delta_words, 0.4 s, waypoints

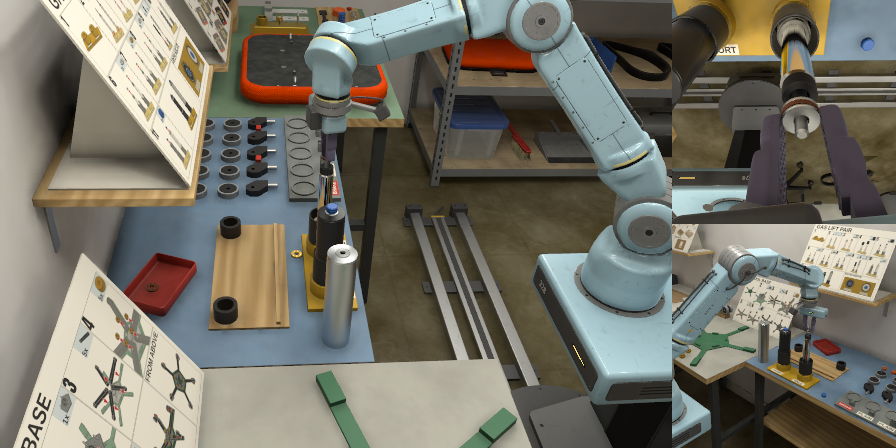R 23 599 1029, 1 100 0, -30 0 95, 22. Camera 848, 3 59 80, 100 -6 0

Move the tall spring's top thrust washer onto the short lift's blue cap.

R up 13 close 3
